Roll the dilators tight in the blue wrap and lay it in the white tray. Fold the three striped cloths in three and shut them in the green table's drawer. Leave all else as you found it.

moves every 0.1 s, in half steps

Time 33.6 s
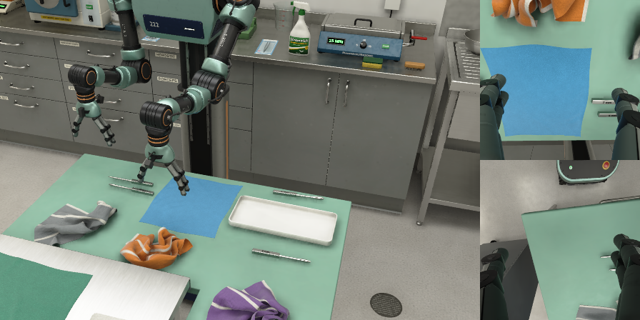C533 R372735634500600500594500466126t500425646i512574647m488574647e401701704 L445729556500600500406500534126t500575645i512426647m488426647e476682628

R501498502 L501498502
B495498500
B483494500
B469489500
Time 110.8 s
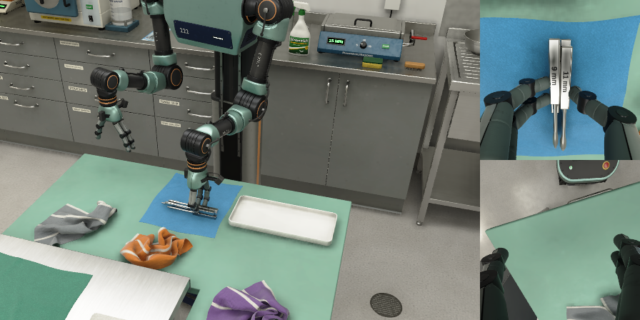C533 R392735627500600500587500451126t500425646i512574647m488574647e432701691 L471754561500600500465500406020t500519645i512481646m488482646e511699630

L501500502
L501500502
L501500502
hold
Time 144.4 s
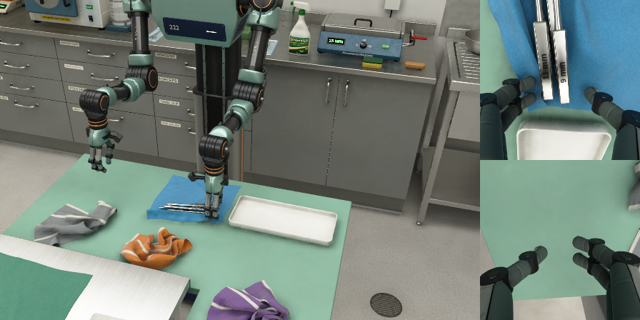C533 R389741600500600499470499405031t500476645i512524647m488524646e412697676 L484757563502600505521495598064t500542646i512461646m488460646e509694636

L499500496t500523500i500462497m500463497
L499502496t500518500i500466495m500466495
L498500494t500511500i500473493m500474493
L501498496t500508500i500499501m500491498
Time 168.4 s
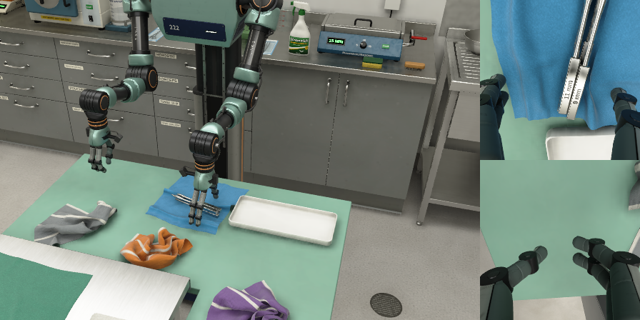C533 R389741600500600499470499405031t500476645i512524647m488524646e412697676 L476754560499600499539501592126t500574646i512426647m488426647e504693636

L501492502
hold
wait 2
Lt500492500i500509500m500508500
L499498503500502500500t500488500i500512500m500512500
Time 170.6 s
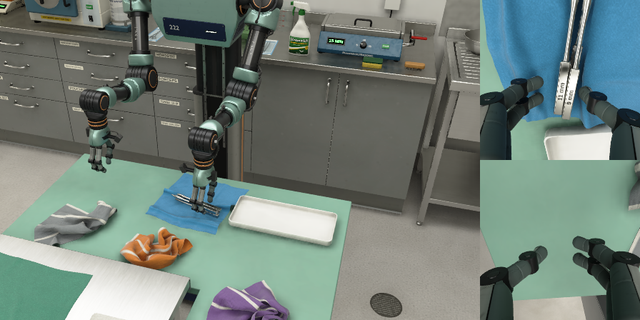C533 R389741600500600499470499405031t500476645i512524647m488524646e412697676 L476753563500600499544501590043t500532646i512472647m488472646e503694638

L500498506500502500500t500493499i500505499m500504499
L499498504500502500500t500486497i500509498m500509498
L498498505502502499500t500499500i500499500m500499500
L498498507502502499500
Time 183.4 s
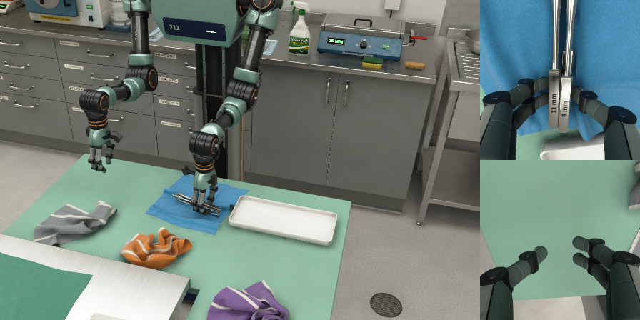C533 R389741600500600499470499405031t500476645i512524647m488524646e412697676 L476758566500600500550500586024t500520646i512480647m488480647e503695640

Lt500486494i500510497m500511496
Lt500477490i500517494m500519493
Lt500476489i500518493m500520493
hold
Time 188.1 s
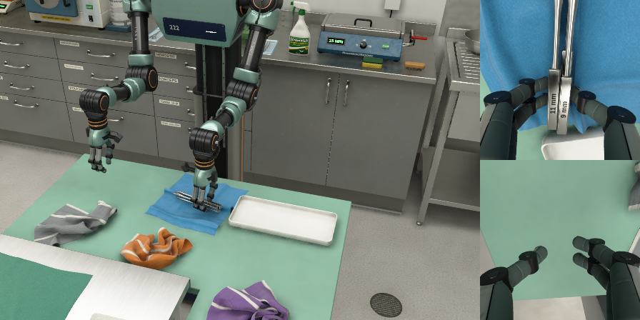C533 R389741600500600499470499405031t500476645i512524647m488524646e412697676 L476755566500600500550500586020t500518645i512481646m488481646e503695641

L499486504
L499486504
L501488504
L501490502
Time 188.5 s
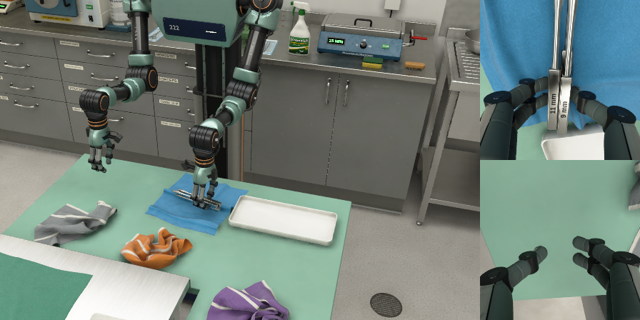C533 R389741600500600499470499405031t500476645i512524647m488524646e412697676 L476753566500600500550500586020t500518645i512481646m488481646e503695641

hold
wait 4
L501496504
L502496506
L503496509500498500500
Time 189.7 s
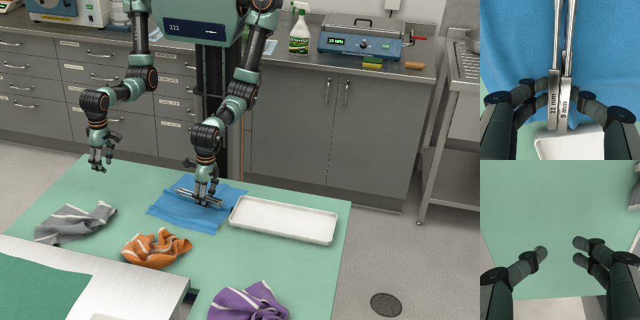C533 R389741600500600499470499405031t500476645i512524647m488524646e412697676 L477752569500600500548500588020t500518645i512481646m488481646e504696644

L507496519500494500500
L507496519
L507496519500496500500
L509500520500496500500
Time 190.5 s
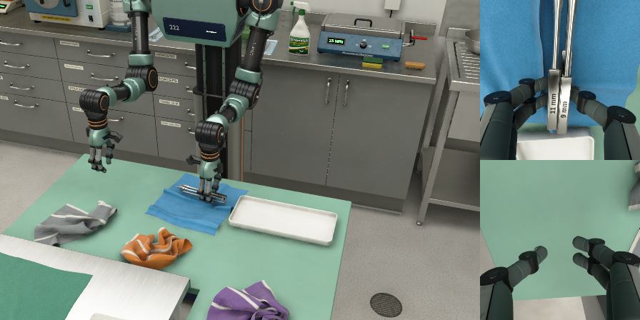C533 R389741600500600499470499405031t500476645i512524647m488524646e412697676 L480754576500600500544500590020t500518645i512481646m488481646e505699652

L501508504
L499506498
L499504496
L499502498
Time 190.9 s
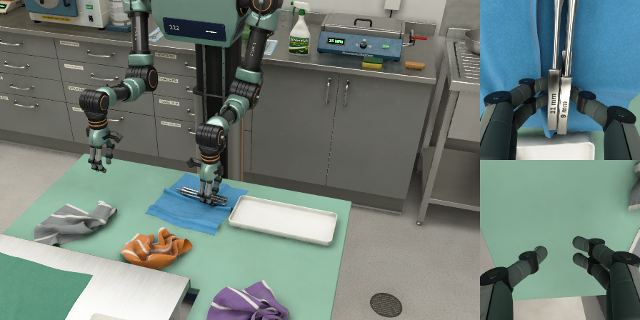C533 R389741600500600499470499405031t500476645i512524647m488524646e412697676 L480757576500600500543500590020t500518645i512481646m488481646e506699651

L500500500
hold
hold
hold
hold
L499496503
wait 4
L501498502
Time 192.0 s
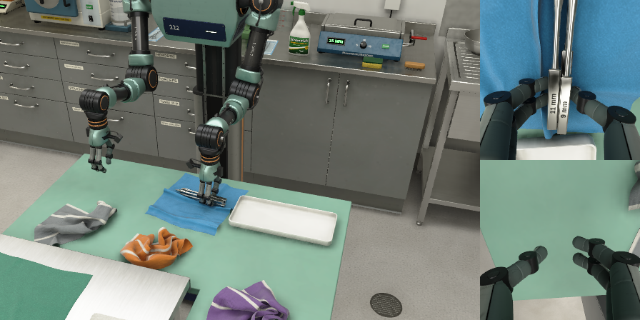C533 R389741600500600499470499405031t500476645i512524647m488524646e412697676 L480757576500600500543500590020t500518645i512481646m488481646e505699651

hold
L500498500
L500498500
L501500502
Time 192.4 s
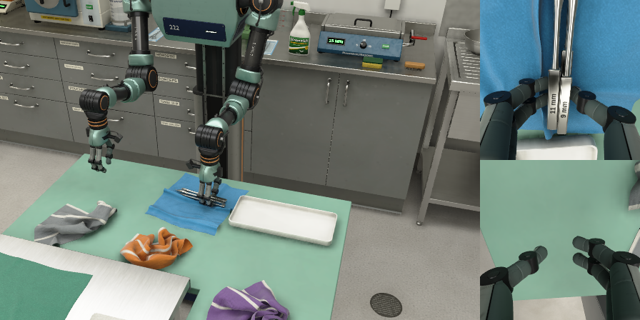C533 R389741600500600499470499405031t500476645i512524647m488524646e412697676 L479758575500600500543500590020t500518645i512481646m488481646e505698651

hold
hold
hold
hold
L501496502t500480491i500516495m500517494
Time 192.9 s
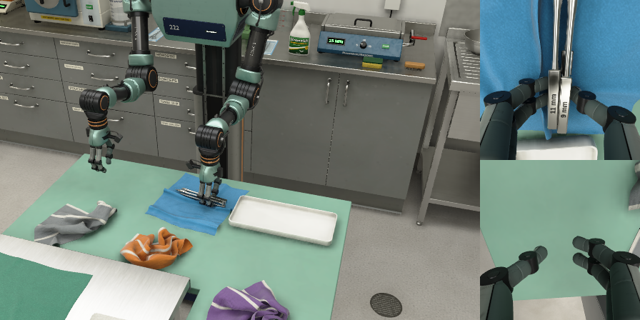C533 R389741600500600499470499405031t500476645i512524647m488524646e412697676 L480758575500600500543500590020t500518645i512481646m488481646e506699651

L501494502t500490496i500508497m500508497
Lt500502500i500499500m500499500
Lt500506500i500496500m500495500
Lt500506500i500495500m500495500
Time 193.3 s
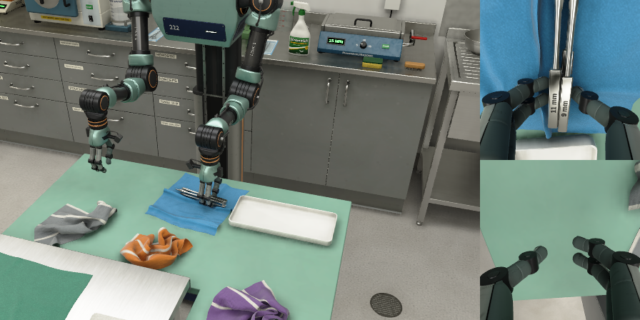C533 R389741600500600499470499405031t500476645i512524647m488524646e412697676 L480757575500600500543500590027t500522645i512479646m488479647e506699651

Lt500505500
L501498502t500502500i500498500m500498500
hold
Lm500501500
Lt500496499i500503499m500503499
L501500502t500493499i500505499m500506499
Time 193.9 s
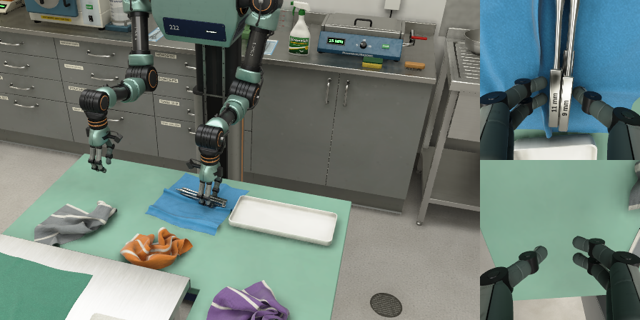C533 R389741600500600499470499405031t500476645i512524647m488524646e412697676 L480757575500600500543500590030t500524645i512477646m488477646e506698651

Lt500493498i500506499
Lm500504499
Lt500498500m500503500
Lt500505502i500496501m500496501
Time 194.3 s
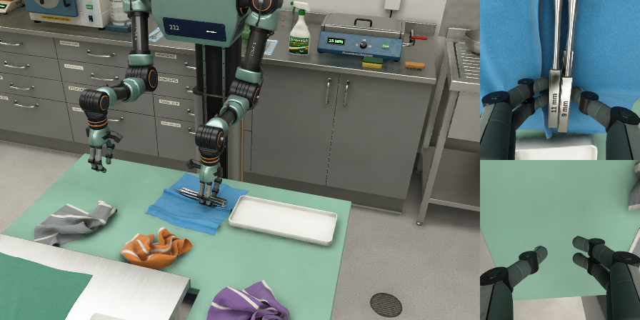C533 R389741600500600499470499405031t500476645i512524647m488524646e412697676 L480758575500600500543500590024t500521644i512480646m488480646e506698651

Lt500506502i500495501m500495501
L501496502i500494501m500495501
L501492502t500502500i500498500m500498500
L501486502t500499500
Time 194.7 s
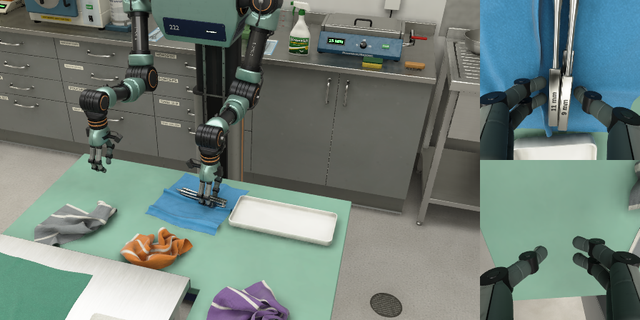C533 R389741600500600499470499405031t500476645i512524647m488524646e412697676 L480757575500600500543500590033t500526646i512475646m488476647e506698651

L501478502i500501500
L501472504
L501470502
L500470500500498500500
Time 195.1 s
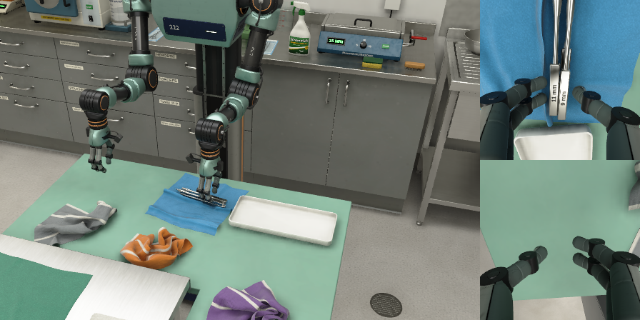C533 R389741600500600499470499405031t500476645i512524647m488524646e412697676 L480752575500600500543500590032t500524646i512476646m488476647e505698651

L501474497500494500500
L502478493500490500500
L501482485500488500500
L500484481500488500500
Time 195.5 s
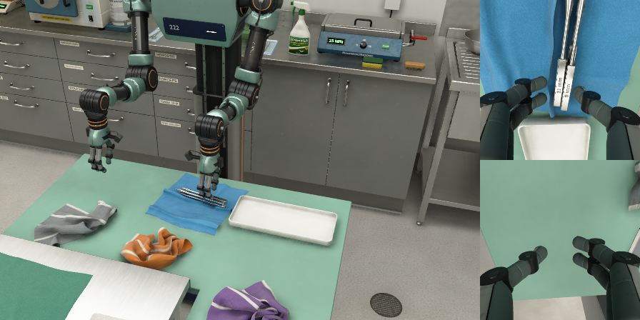C533 R389741600500600499470499405031t500476645i512524647m488524646e412697676 L480747573500600500536500593031t500524646i512476646m488476647e505698649

L500488481500488500500
L498492484498492501500
L499494490498496501500
L501496496500498500500
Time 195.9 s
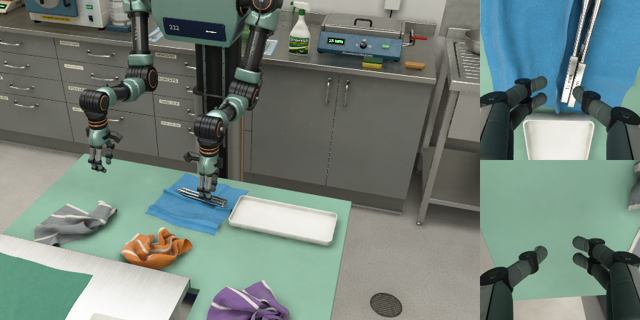C533 R389741600500600499470499405031t500476645i512524647m488524646e412697676 L479746570500600499532501595031t500524646i512476646m488476647e505697645

hold
hold
hold
B498502500
B492507498
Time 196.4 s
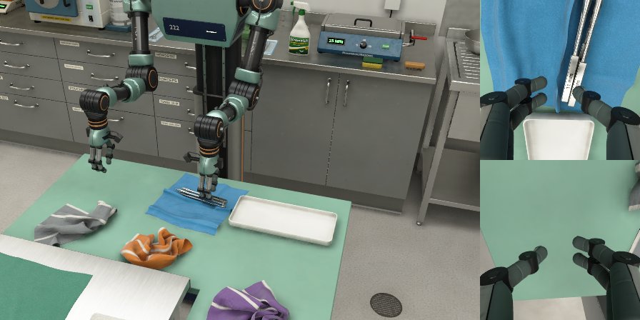C533 R389742600500600499470499405031t500476645i512524647m488524646e412697676 L480746569500600500531500595031t500524646i512476646m488476647e505697645

B483515496
B474524494
L509496507 B467531492
B461537490
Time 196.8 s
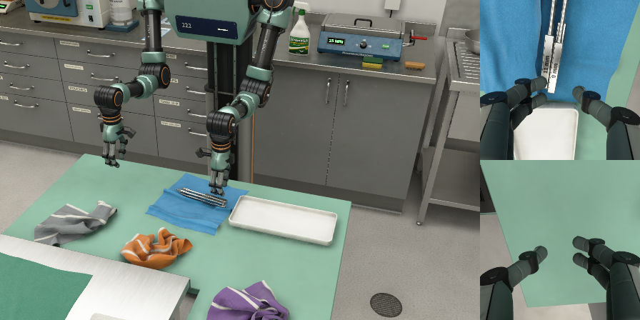C533 R401741610500600499468499405031t500476645i512524647m488524646e424697684 L491746577500600500533500594031t500524646i512476646m488476647e516697651

B456541489
B452544488
B452544488
B452545489
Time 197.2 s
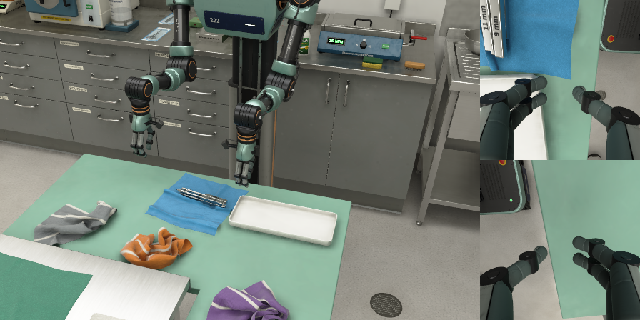C533 R422741626500600499465499406031t500476645i512524647m488524646e446697698 L510746590500600500536500593031t500524646i512476646m488476647e537697662

B452544489
B456540489
B462535490
B469530492
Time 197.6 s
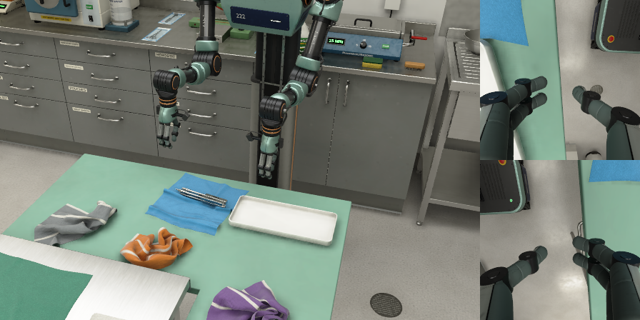C533 R442741640499600499462499408031t500476645i512524647m488524646e468697711 L529746601500600500539501592031t500524646i512476646m488476647e558696673

B476523494
B483515496
B493506498
hold
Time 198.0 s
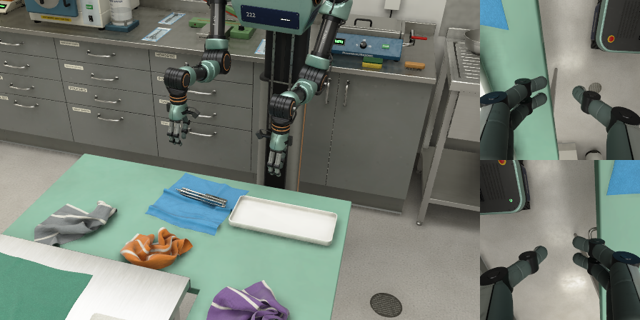C533 R448741644499600499461499408031t500476645i512524647m488524646e477697716 L535746604500600500540500592031t500524646i512476646m488476647e567696676

hold
hold
hold
hold
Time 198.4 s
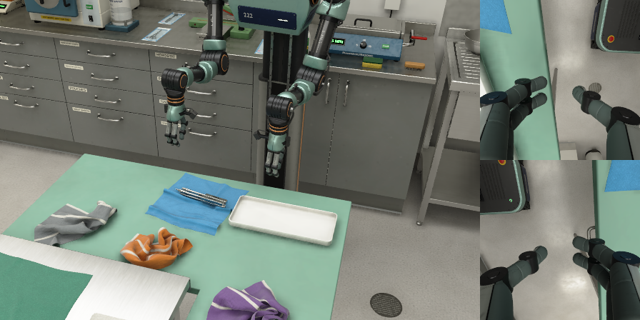C533 R446741643500600499461499408031t500476645i512524647m488524646e477697716 L534746604500600500540500592031t500524646i512476646m488476647e566697677

hold
hold
hold
hold
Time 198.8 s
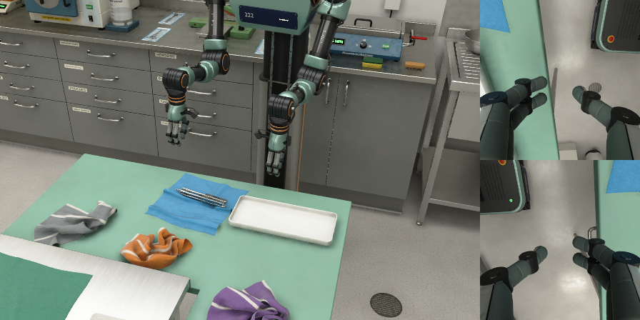C533 R447741643500600499461499408031t500476645i512524647m488524646e477697716 L534746604500600500540500592031t500524646i512476646m488476647e567697677

hold
R501498497t500501500i500499500m500499500 L499498498t500498499i500501500m500501500
R498498490t500506498i500495499m500496499 L497498495t500494498i500504499m500504499
R493502477t500503500i500498500m500498500 L493498486t500497499i500501500m500502500
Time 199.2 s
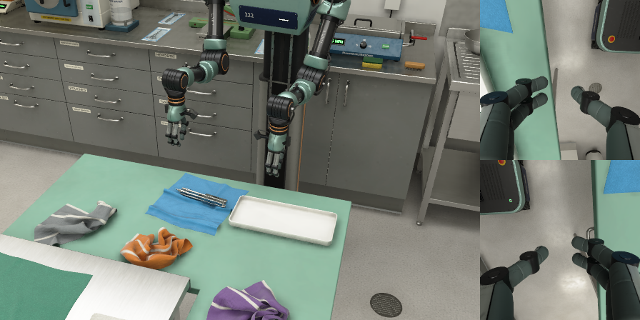C533 R447741642500600499461499408028t500477645i512523646m488523646e477696715 L534746603500600500540500592029t500523645i512477646m488477646e566696676

R488504466t500507498i500494499m500495499 L487500477t500494499i500504499m500504499
R487508453500502500500t500498501i500501501m500500501 L479500470t500502501i500500501m500500501
R488510446 L473502466
R492510446500502500500 L470504468500502500500
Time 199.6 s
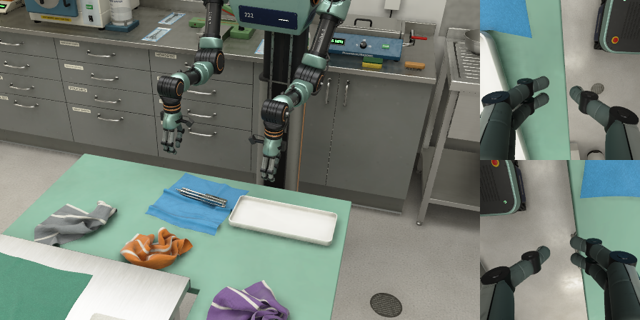C533 R444744631500600500460500408025t500478645i512521647m488521647e472692707 L529747596500600500540500592026t500522645i512478647m488478647e563693669

R498512448i500501500 L464504470
R506514451 L459504475
R515518457 L458508480
R529520458 L451512485
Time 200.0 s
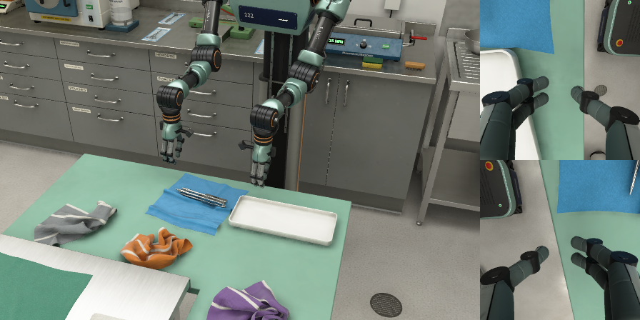C533 R445747622500600500460500409027t500477645i512521647m488521647e470686698 L521748591500600500541500591027t500522645i512478647m488478647e558687662

R540522459 L443514491
R547520463 L442514499
R546518470500502500500 L448514502
R543514478 L454512506
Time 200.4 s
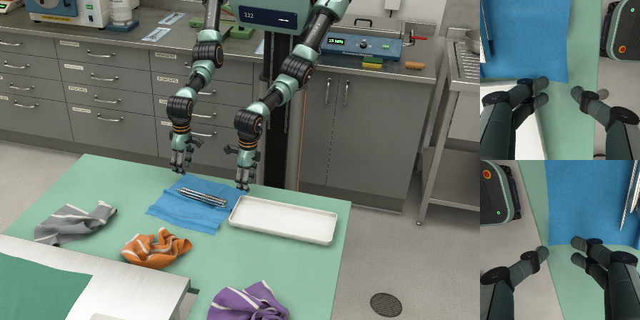C533 R455753613500600501459501409027t500477645i512521647m488521647e472679690 L508752590500600500541500591027t500522645i512478647m488478647e550680657

R533508487 L466508507
R523504492 L477504508
R514500496 L486502507
R509500500
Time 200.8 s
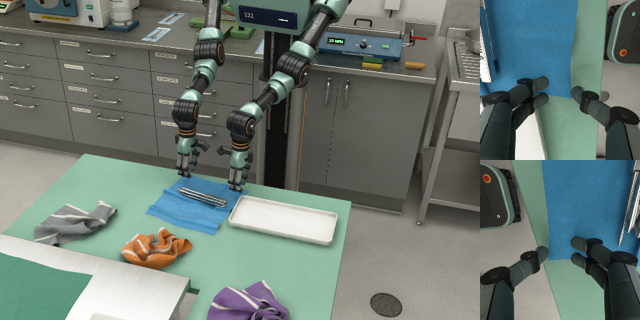C533 R459754611500600500459500409027t500477645i512521647m488521647e474676687 L503754591500600500541500591027t500522645i512478647m488478647e547676655

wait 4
L502496504
hold
L502496504
hold
hold
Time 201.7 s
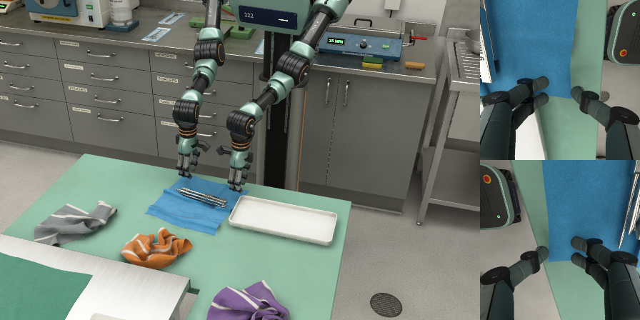C533 R459754611500600500459500409027t500477645i512521647m488521647e474676687 L503754591500600500541500591027t500522645i512478647m488478647e547676655

R500500504 L502500504
R500502504 L500502504
R500506504 L499506503
R499506503 L499508503
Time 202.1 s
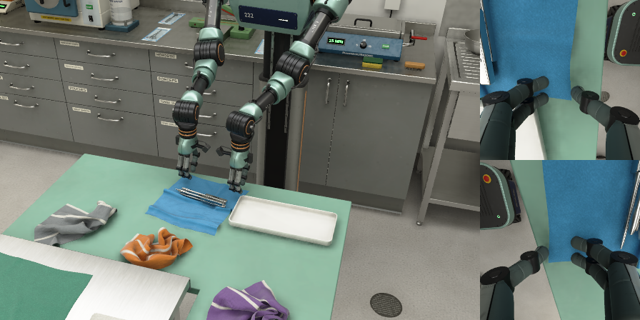C533 R459755611500600500459500409027t500477645i512521647m488521647e474676687 L503755591500600500541500591027t500522645i512478647m488478647e547676655

R500508504 L499510503
R500508504 L499510503
R500508504 L499506503
L499502503
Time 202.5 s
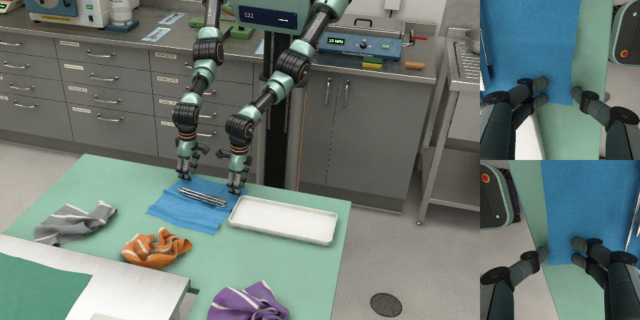C533 R459757611500600500459500409027t500477645i512521647m488521647e473675686 L502757591500600500541500591027t500522645i512478647m488478647e546674653

R500500504
L502498504
hold
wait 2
Lm500500499
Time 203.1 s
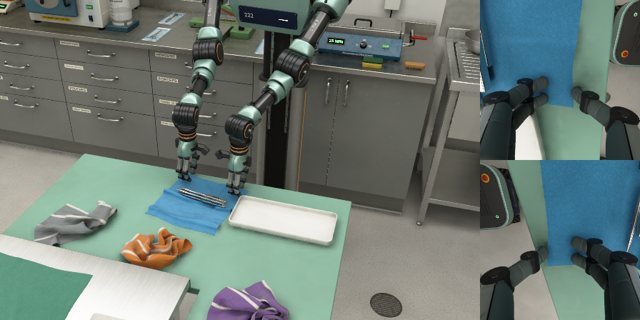C533 R459758611500600500459500409026t500477645i512521647m488521647e473675686 L502758591500600500541500591027t500522645i512478647m488478647e546673652

hold
R502502504 L502502504
Rm500500499
L503504505
R502504504m500501500
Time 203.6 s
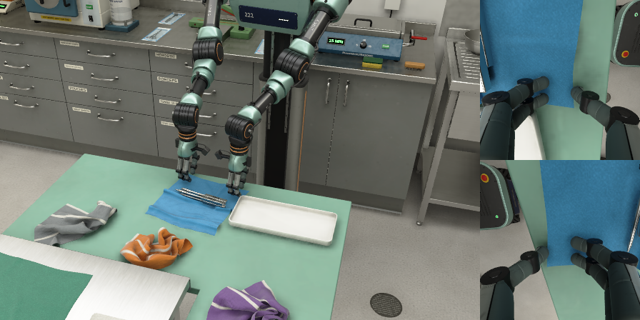C533 R459758611500600500459500409026t500477645i512521646m488521646e473675686 L502758591500600500541500591027t500522645i512479647m488478646e546673652

hold
hold
hold
Rt500505500i500496500m500496500 L502504504t500495500i500505500m500504500
R499504503 L501504502
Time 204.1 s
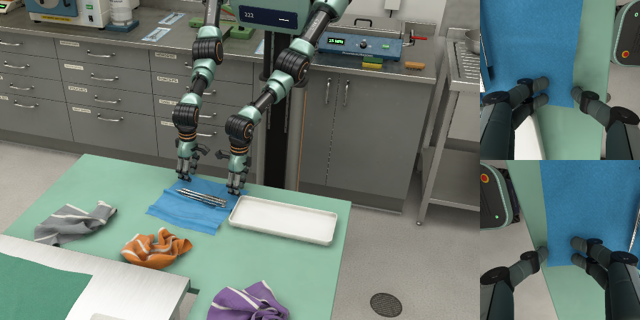C533 R459758611500600500459500409026t500477645i512521646m488521646e472675685 L502758591500600500541500591027t500522645i512479647m488478646e546672652

R497504499t500505500i500496500 L502504499i500505500
R496504497t500505500i500496500m500496500 L501504497t500495500i500505500m500504500
R496502497t500505500i500496500m500496500 L501504497t500495500i500504500m500504500
Rt500505500i500496501 L501504497i500504500
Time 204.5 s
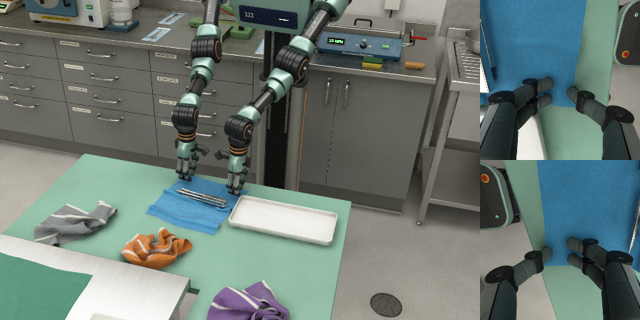C533 R458758610500600500459500409015t500483645i512515646m488516646e471672683 L501758590500600500541500591015t500516645i512485646m488484646e545669649

R498504496t500505500i500496501m500496501 L502504499t500495500i500504500m500504500
R498504496t500505500i500496500 L502502499t500495500i500504500m500504500
R497504499t500505500i500496500m500496500 L501502497i500504500
R498504501t500505500i500496500m500496500 Lt500495500i500504500m500504500
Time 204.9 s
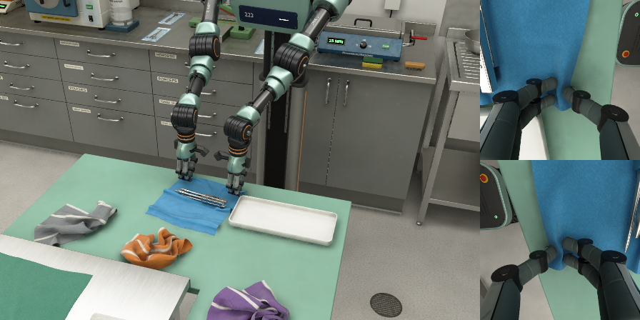C533 R458758609500600500459500409005t500488645i512510646m488511646e470669681 L501758589500600500541500591006t500511645i512489646m488488646e544665646

R498504501t500505500i500496500m500496500 Lt500496500i500504500m500504500
Rt500505500i500496500m500496500 Lt500496500i500504500
Rt500505500i500496500m500496500 L504502503t500496500i500504500m500504500
Rt500505500i500496500m500496500 Lt500496500i500504500m500504500
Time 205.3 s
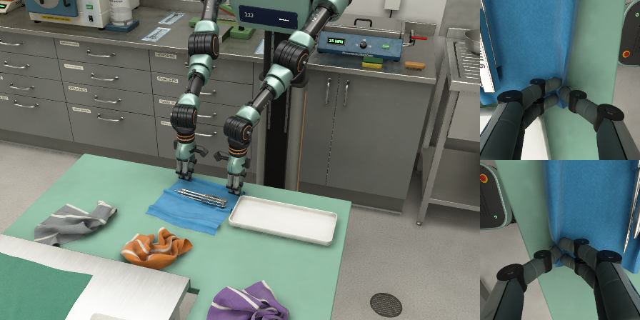C533 R458758608500600500459500409000t500493645i512506646m488507646e469667680 L501758588500600500541500591000t500507645i512493646m488492646e544662645

Rt500505500i500496500m500496500 Lt500496500i500504500
Rt500505500i500495500m500495500 Lt500495500i500505500m500505500e497478488
Rt500501499i500494499m500494499 Lt500495500i500506500m500505500
R500506504t500507497i500494498m500494498 Lt500499499i500501499m500506499
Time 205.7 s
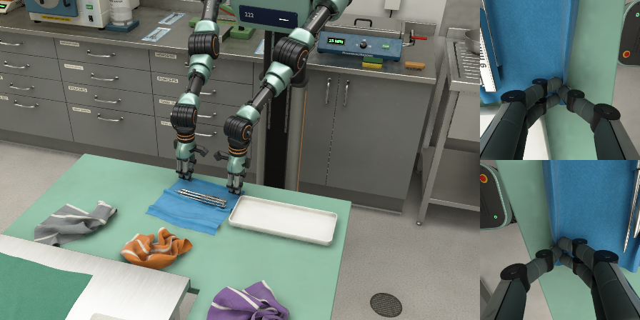C533 R458757608500600500459500409000t500493647i512505648m488506648e469667680 L501758588500600500541500591000t500506647i512494648m488494647e543659643

Rt500518490i500486493m500487493 Lt500493497i500506498m500505498
Rt500527484i500480489m500481489 Lt500482491i500513494m500513494
Rt500529482i500478488m500479488 Lt500474485i500520490m500519490
Lt500471482i500523488m500522488
Li500522488
hold
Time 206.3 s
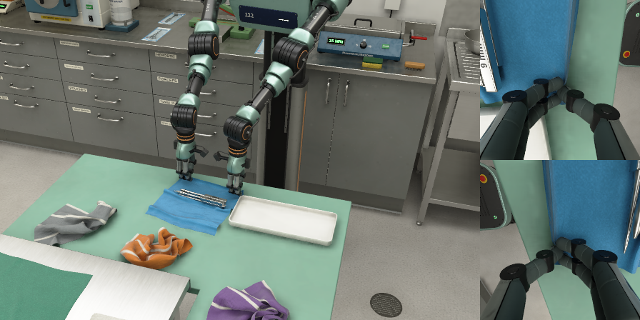C533 R458758608500600500459500409000t500495646i512504647m488504647e469667680 L501758588500600500541500591000t500505646i512496647m488495647e543659643

hold
R499502507 L504502505
R499498507 L502498504
R499490507 L502492504e506532517
R498482505 L504484505
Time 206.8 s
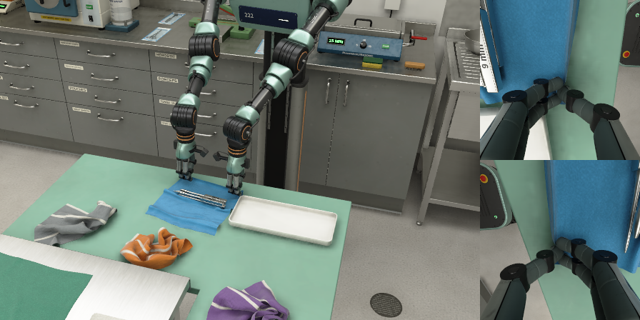C533 R457757608500600500459500409000t500495646i512504647m488504647e470670682 L500758588500600500541500591000t500505646i512496647m488495647e544662644

R499476503 L505476506
R500472504 L504470505
R499472503 L502470499
R497476499 L501474497
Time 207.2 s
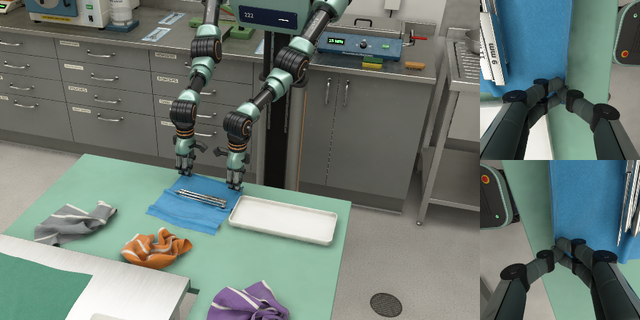C533 R457753608500600500459500409000t500496646i512504647m488504647e471672684 L501753588500600500541500591000t500505646i512496647m488495647e545670650

R495478494 L500478496
R495478494 L499480494
R497484499 L500484496
R498490501 L502488499
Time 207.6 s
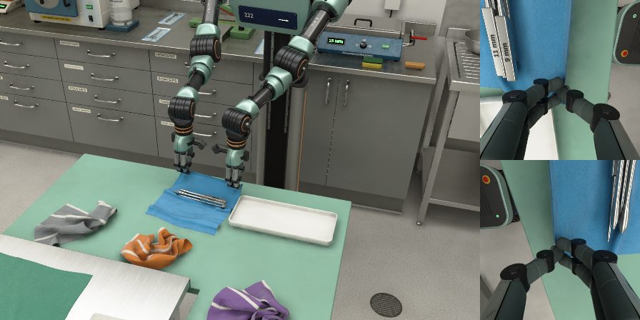C533 R456749606500600500459500409000t500496646i512504647m488504647e471671682 L500750586500600500541500591000t500505646i512496647m488495647e545669649

hold
hold
R500496504
hold
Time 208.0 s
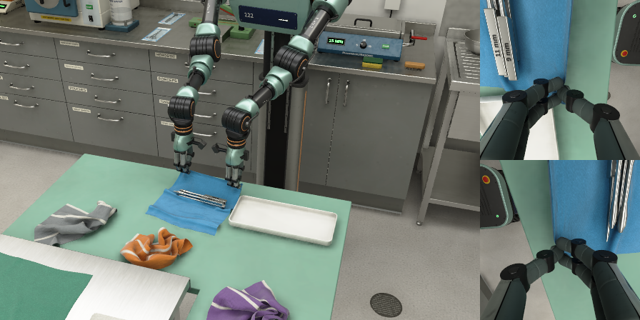C533 R456749606500600500459500409000t500496646i512504647m488504647e471670682 L500749586500600500541500591000t500505646i512496647m488495647e545668649

hold
B501500500
B508500500
B521499500
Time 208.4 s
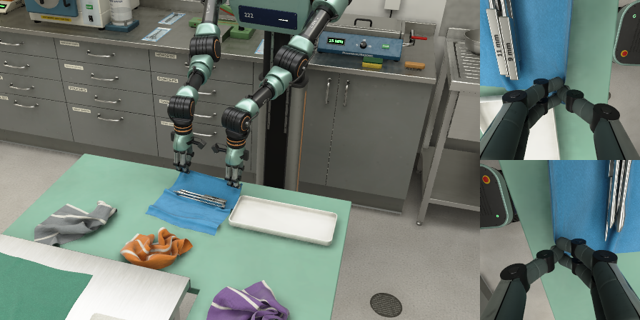C533 R456748605500600500459500409000t500496646i512504647m488504647e470670681 L500748586500600500541500591000t500505646i512496647m488495647e544668648

B534499500
B541499500
B540499499
B534499499
